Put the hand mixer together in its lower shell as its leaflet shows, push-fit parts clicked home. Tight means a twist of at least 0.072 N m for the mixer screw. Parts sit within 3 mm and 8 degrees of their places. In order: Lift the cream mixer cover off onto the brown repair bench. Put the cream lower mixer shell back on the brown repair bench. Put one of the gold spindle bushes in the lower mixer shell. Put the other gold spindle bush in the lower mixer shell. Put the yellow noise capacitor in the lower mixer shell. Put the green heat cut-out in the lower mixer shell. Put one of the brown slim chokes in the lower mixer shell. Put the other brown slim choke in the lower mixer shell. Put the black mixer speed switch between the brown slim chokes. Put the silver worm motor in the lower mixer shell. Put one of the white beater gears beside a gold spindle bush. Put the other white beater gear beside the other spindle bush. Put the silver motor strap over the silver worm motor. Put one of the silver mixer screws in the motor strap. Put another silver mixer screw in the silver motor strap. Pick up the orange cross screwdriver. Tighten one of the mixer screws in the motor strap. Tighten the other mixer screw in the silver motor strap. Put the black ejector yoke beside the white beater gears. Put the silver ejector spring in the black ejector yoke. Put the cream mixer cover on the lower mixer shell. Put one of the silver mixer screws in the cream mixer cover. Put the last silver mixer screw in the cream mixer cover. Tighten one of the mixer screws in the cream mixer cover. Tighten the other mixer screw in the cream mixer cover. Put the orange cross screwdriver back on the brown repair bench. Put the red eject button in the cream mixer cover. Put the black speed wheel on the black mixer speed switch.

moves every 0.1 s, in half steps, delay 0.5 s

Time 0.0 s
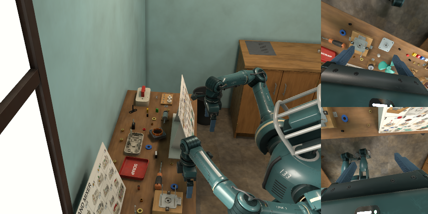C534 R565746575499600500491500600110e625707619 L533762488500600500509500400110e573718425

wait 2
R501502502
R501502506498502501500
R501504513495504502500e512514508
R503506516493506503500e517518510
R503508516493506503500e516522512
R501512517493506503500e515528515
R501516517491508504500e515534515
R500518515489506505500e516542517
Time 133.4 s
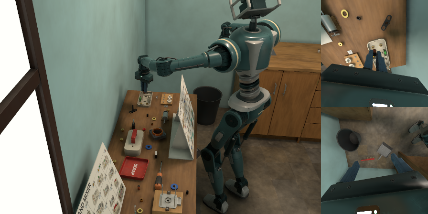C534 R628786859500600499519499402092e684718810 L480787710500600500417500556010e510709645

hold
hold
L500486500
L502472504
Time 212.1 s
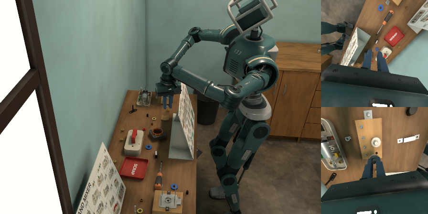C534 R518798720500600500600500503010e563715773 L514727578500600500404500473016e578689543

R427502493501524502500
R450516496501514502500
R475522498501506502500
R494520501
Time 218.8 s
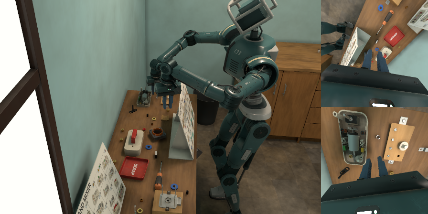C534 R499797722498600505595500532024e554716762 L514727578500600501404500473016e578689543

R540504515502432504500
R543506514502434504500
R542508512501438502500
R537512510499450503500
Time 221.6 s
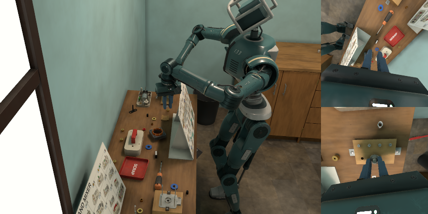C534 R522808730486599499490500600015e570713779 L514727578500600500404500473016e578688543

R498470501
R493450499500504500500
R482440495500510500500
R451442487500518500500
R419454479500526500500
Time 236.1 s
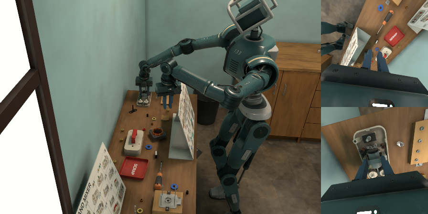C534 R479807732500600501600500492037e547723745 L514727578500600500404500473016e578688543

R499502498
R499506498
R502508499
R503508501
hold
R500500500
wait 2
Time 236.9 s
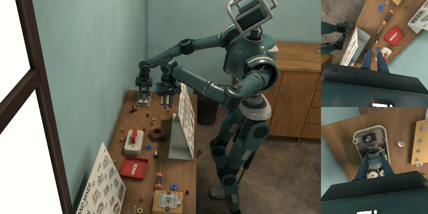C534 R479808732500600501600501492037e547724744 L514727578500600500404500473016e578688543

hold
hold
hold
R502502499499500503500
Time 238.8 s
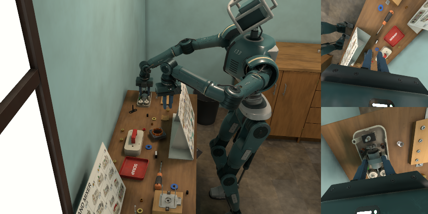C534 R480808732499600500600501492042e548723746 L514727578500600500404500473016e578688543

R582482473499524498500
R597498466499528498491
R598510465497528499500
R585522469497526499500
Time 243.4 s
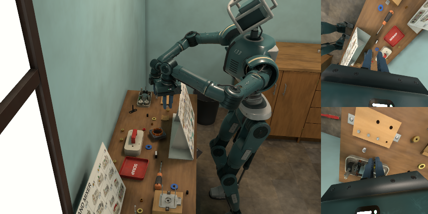C534 R497801727500600500539500408008e557719764 L514727578500600500404500473016e578688543

R495506502500508500500
R498502501501504502500
hold
R498500501500500500500
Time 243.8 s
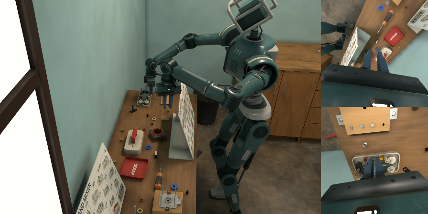C534 R490802730500600500500500400008e554721759 L514727578500600500404500473016e578688543

hold
R500500500
hold
hold
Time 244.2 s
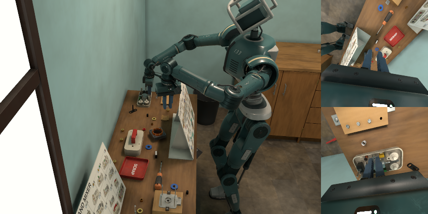C534 R488803731500600500493500400008e553722758 L514727578500600500404500473016e578688543

hold
R500504500
R500506500
R502508499
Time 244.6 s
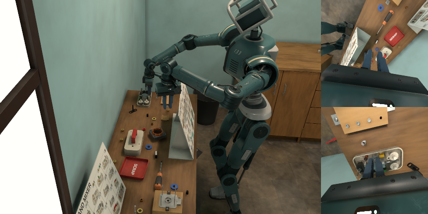C534 R488803731500600500493500400008e553722757 L514727578500600500404500473016e578688543

R500508500
R500508500
R500508500
R500508500
R500508500
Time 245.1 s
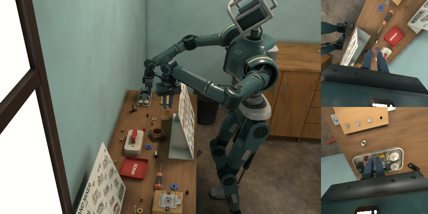C534 R488804731500600500493500400008e553722757 L514727578500600500404500473016e578688543

R500508500
R500508500
hold
R500500500
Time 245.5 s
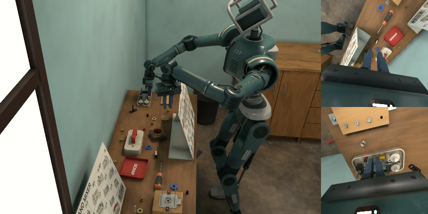C534 R488806731500600500493500400008e553723757 L514727578500600500404500473016e578688543

hold
hold
hold
hold
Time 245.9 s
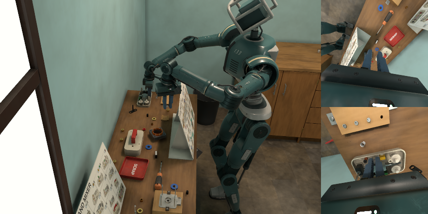C534 R488807731500600500493500400008e553724756 L514727578500600500404500473016e578688543

hold
R500500500500500500510
R500500500500500500505
hold
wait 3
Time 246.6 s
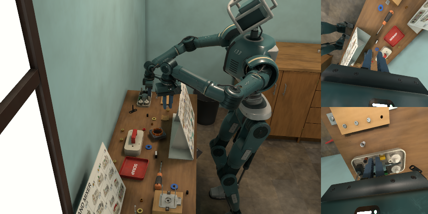C534 R488807731500600500493500400008e553723756 L514727578500600500404500473016e578688543

R500494500
R500484500500496500500
R506480499499488498500
R516486497501474497500
R523492497501460497503
R527496497500448496500
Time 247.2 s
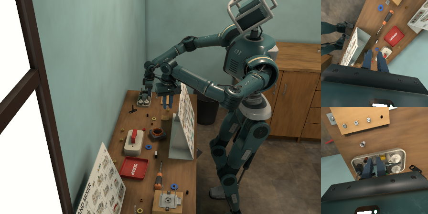C534 R488807731500600500493500400013e553723756 L514727578500600500404500473016e578688543

R529500496499440494500
R527500497501436493500
R525500498502436495504
R525500498502436495500
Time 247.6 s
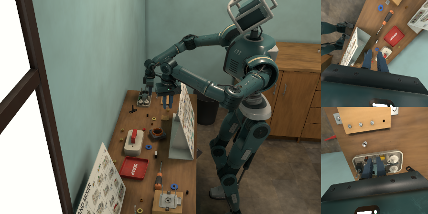C534 R490804731500600500503500400013e554722758 L514727578500600500404500473016e578688543

R525500498502436495500
R523500497503436497500
R521500497503436497500
R522502499503434497500
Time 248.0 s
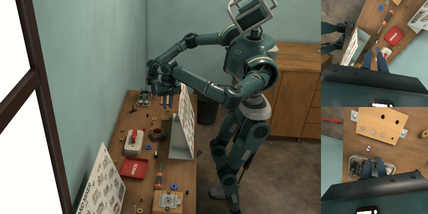C534 R496803730503600502546500411016e555720762 L514727578500600500404500473016e578688543

R522502499504434498500
R523502497504436498500
R523504497504438498500
R523508498504440498500
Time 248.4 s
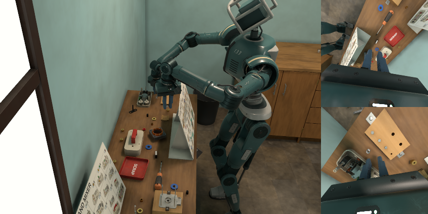C534 R501803729504600506583500444020e557719764 L514727578500600500404500473016e578688543

R523510497504446498500
R518514496502454499500
R512514497503466501500
R506512499503480501500
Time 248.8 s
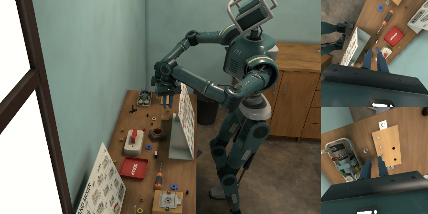C534 R506804729501599510600500491020e558718767 L514727578500600500404500473016e578688543

R502508499500490500500
R500504500500496500500
R500502500500498500500
hold
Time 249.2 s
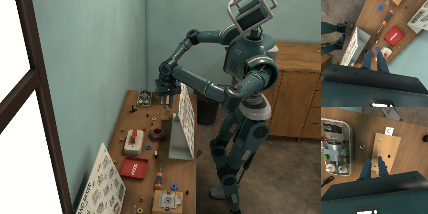C534 R510806728496599512594500533020e560718769 L514727578500600500404500473016e578688543

hold
hold
hold
hold
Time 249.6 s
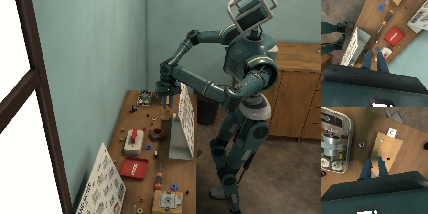C534 R511808728494599513590500543020e560718769 L514727578500600500404500473016e578688543

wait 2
R498508501
R498516501500498500500
R500518500
R500514500
R500510500
R500506500500500500480
hold
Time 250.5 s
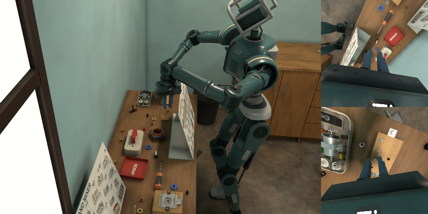C534 R511809728494599513590500543020e560719769 L514727578500600500404500473016e578688543

hold
hold
hold
hold
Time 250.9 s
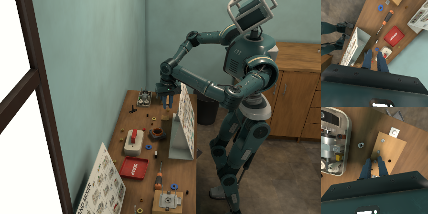C534 R511812728494599513590500544020e560720768 L514727578500600500404500473016e578688543

R500486500e497486503 L496506491
R500468500 L494518481500502500500
R498446501499498498500 L491536474500506500500
R490432502499492498500 L489556470500508500503
R457434506500470500500 L487576466500510500500
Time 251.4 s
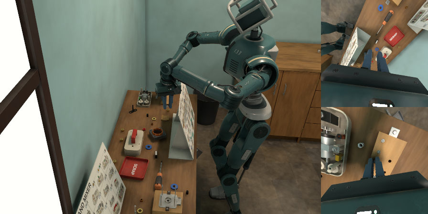C534 R511812728494599513590500544007e560720767 L514727578500600500404500473016e578688543

R421446509500450500500 L486592463500512500503
R397468510499438498500 L486600463500514500500
R391488511500432500500 L487604464500518500500
R391502511500432500500 L487606471501518502500
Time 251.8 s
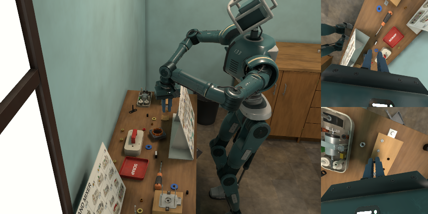C534 R511805728494599512590500544007e560716770 L513732574500600500403500475016e579690542

R396512511501436502500 L490608476499518503500
R421528509501452502500 L492610477498518501500
R450540507501470502500 L493608484500518500500
R477538503501484502500 L495604489501516502500e486536517
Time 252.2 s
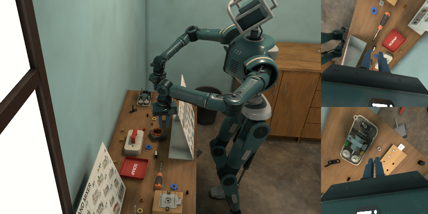C534 R496793730491599509570500572007e556711767 L510751566501600500401501484021e580698541

R494526501 L498598495499512503500
R500516500 L498582496499510503500
R500508500 L499566498500508500500
R500504500 L500542500
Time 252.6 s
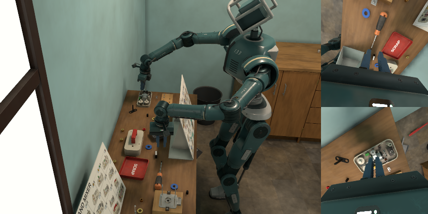C534 R474796732487599504532501595008e548716752 L508775560501600500400501498021e579707543

L501524502
L498512501
L500506500
L500502500
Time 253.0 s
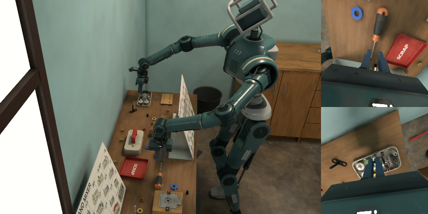C534 R472802733486599503525501597007e547720747 L507797558500600500400500509021e576715547

hold
hold
L500500500
hold
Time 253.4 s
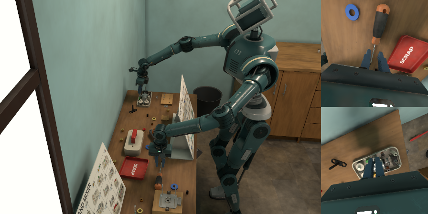C534 R471803733486599503525501597007e547720746 L507804558500600500401500511021e575718549

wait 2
R500502500
R501506497
R501510497
R500510500
R500510500
R500510500
R500508500
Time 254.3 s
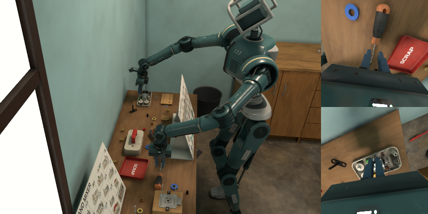C534 R472803732486599503525500597007e547720746 L507804558500600500401500511021e575719549

R500508500
R500508500
R500508500
R500506500
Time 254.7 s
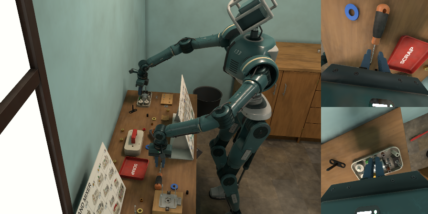C534 R472805732486599503525500597007e547721745 L507804558500600500401500511021e575719549

R500500500
hold
hold
hold
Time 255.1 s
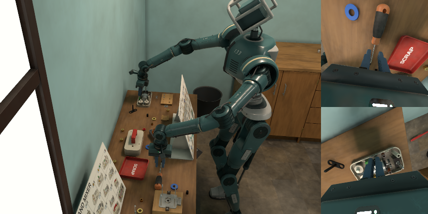C534 R472807732486599503525500597008e547723744 L507804558500600500401500511021e575719549

hold
hold
R500500500500500500510 L502510499
R500500500500500500506 L502522499500498500500
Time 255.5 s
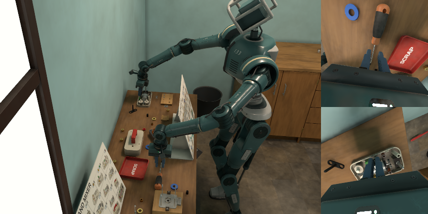C534 R472807732486599503525500597008e547723744 L507804558500600500401500511021e575719549

L503530501
R500498500 L500534500
R500488500 L500532500500498500500
R500476500 L500526500
R506460499499500498500 L501520502
R516448497498500496500 L501516502
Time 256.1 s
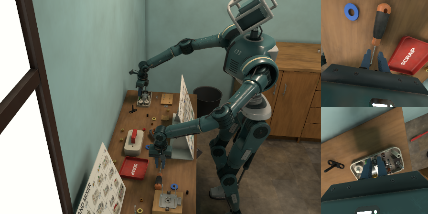C534 R472807732486599503525501597017e547723744 L507806558500600500401500510021e574720550

R539444494499500492500 L500512500
R563448490497500488500 L500508500501500502479
R579454487497500488500
R588462486497500488500
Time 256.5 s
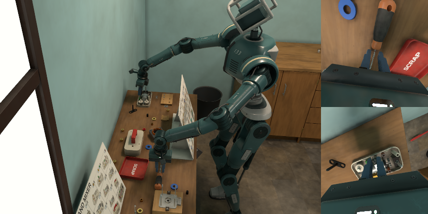C534 R472804732486599503525500597014e547721746 L507813558500600500400500509021e573723553

R584474487497500488500
R573484487498502490500
R552496490499502492500
R533504494
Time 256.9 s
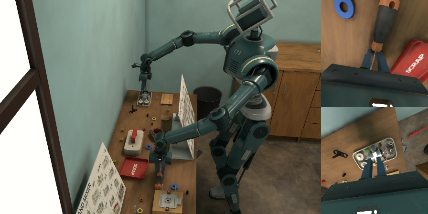C534 R480792731491600502525500597014e550713757 L507816558500600500400500509015e573725554

R516506497
hold
hold
hold
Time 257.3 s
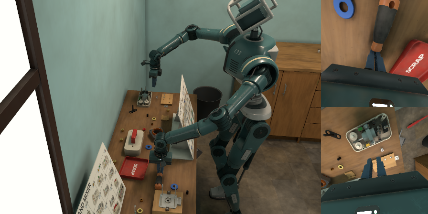C534 R498786728498600500525500597014e557709769 L508816558500600500400500509005e573725554

L500486500
L500468500
L499448498
L500430500
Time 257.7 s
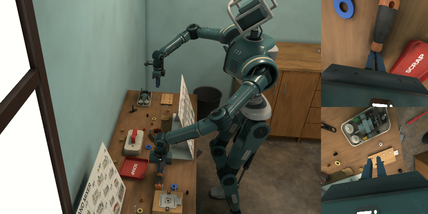C534 R502786727500600500525500597014e559709770 L508816558500600500400500509005e573725554

L500408500
L500394500499502498500
L500386500497512499500
L501382502496522500500
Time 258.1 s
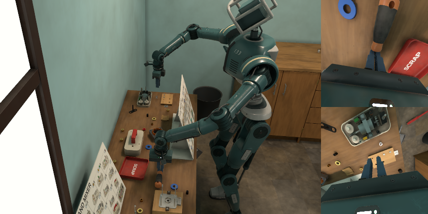C534 R502786727500600500525500597014e559709770 L508811558500600500400500509005e574723552

L499382507492532501500
L500384515490538502500
L500386524490544502500
L500388535490548502500e497452499
